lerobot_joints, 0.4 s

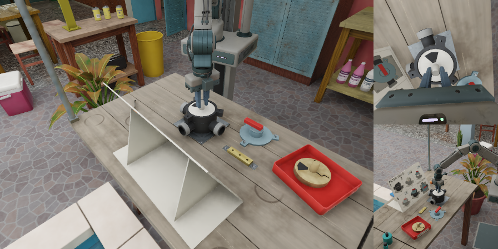R joints -22 49 7 78 -6 53 149, 610 272 108, -1 0 -100, -88 48 1, 20. Torso joints 592. Camera 1201 613 581, -63 -44 -65, -55 83 -3
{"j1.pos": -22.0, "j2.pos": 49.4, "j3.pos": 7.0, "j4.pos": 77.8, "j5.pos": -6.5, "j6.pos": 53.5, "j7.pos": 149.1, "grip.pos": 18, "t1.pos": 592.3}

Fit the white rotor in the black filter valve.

{"j1.pos": -22.0, "j2.pos": 50.0, "j3.pos": 6.9, "j4.pos": 77.7, "j5.pos": -6.5, "j6.pos": 53.1, "j7.pos": 149.1, "grip.pos": 11, "t1.pos": 592.2}
